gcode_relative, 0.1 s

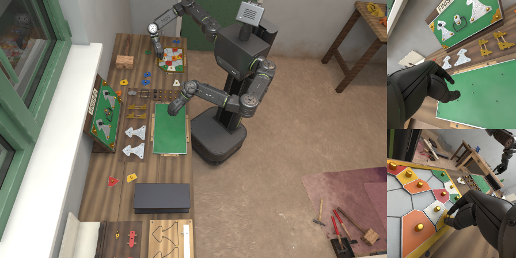R 268 -478 34, 1 4 -100, 20 98 4, 1, tips 12 29 105, 13 48 106, 6 37 54, -8 35 48, -18 35 44. L 577 23 141, 0 0 -100, -98 18 0, 10, tips 13 -24 105, 13 -56 105, 5 -36 62, -8 -34 56, -18 -33 50. Base. Camera 1183 661 1251, -46 -36 -81, -73 67 11

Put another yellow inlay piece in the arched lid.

T1 G91 G1 X0.3 Y0.0 Z-0.5 A0.0 B0.0 C0.0 S0.8
T1 M100 (thumb) -0.5 -2.5 0.5
T1 M100 (index) -0.5 2.6 0.5
T2 G91 G1 X0.0 Y0.0 Z0.0 A0.0 B0.0 C0.0 S10.0
